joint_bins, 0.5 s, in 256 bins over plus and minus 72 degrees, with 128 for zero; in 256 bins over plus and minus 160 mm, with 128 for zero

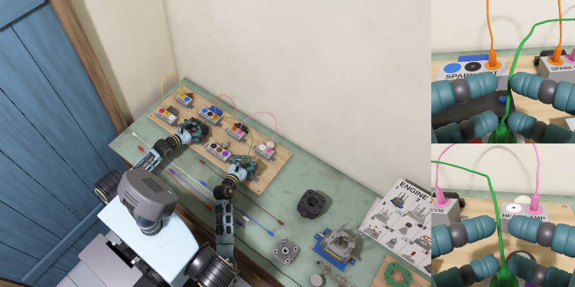R joints 9 0 -39 99 -45 -42 140, 581 3 107, 97 13 -21, 14 -99 0, 8, tips 19 -13 109, 19 11 108, -19 11 108, -19 -11 108. L joints -8 23 2 112 25 -24 88, 580 294 108, 97 -13 -21, -13 -99 0, 8, tips 19 12 109, 19 -11 108, -19 -12 108, -19 12 108. Torso joints 699. Base. Camera -43 -369 1408, 39 35 -85, 63 -77 -3

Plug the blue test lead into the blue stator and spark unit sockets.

125 130 126 138 130 123 124 30 128 129 128 128 127 128 128 127 128 128 129 128 122 128 132 137 128 124 129 29 128 127 128 128 129 128 128 130 128 128 129 128 128 128 128 128
